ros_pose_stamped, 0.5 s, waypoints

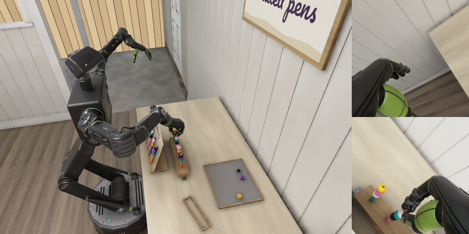R 458 -190 157, 0 0 -100, 94 34 0, 4, tips 15 35 124, 24 53 126, 6 56 125, -10 42 58, -21 41 53. L 339 431 347, 0 0 -100, -99 -10 0, 96, tips 15 12 123, 21 -106 124, 4 -106 125, -13 -107 122, -28 -104 102. Base. Camera 311 -1145 1035, 12 78 -62, 98 -19 -5
right_pose: {position: {x: 0.4581, y: -0.1904, z: 0.1571}, orientation: {x: -0.576, y: -0.817, z: 0.000, w: 0.002}}
right_gripper: {position: 0.0040}
right_thumb: {thumb_x: 0.0150, thumb_y: 0.0354, thumb_z: 0.1240}
right_index: {index_x: 0.0235, index_y: 0.0529, index_z: 0.1257}
right_middle: {middle_x: 0.0063, middle_y: 0.0560, middle_z: 0.1250}
right_ring: {ring_x: -0.0099, ring_y: 0.0419, ring_z: 0.0582}
right_little: {little_x: -0.0212, little_y: 0.0405, little_z: 0.0527}
left_pose: {position: {x: 0.3388, y: 0.4314, z: 0.3474}, orientation: {x: -0.742, y: 0.671, z: 0.000, w: 0.000}}
left_gripper: {position: 0.0960}
left_thumb: {thumb_x: 0.0150, thumb_y: 0.0120, thumb_z: 0.1231}
left_index: {index_x: 0.0211, index_y: -0.1057, index_z: 0.1242}
left_middle: {middle_x: 0.0040, middle_y: -0.1062, middle_z: 0.1253}
left_ring: {ring_x: -0.0125, ring_y: -0.1069, ring_z: 0.1215}
left_little: {little_x: -0.0281, little_y: -0.1044, little_z: 0.1022}
base: {forward: 0.0000, left: 0.0000, turn_left: 0.000}

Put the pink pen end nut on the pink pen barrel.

right_pose: {position: {x: 0.4582, y: -0.1898, z: 0.1556}, orientation: {x: -0.576, y: -0.817, z: 0.000, w: 0.002}}
right_gripper: {position: 0.0000}
right_thumb: {thumb_x: 0.0143, thumb_y: 0.0415, thumb_z: 0.1223}
right_index: {index_x: 0.0234, index_y: 0.0508, index_z: 0.1244}
right_middle: {middle_x: 0.0063, middle_y: 0.0513, middle_z: 0.1233}
right_ring: {ring_x: -0.0100, ring_y: 0.0424, ring_z: 0.0575}
right_little: {little_x: -0.0213, little_y: 0.0410, little_z: 0.0523}
left_pose: {position: {x: 0.3386, y: 0.4317, z: 0.3474}, orientation: {x: -0.742, y: 0.670, z: -0.001, w: 0.001}}
left_thumb: {thumb_x: 0.0150, thumb_y: 0.0119, thumb_z: 0.1231}
base: {forward: 0.0000, left: -0.0001, turn_left: 0.000}
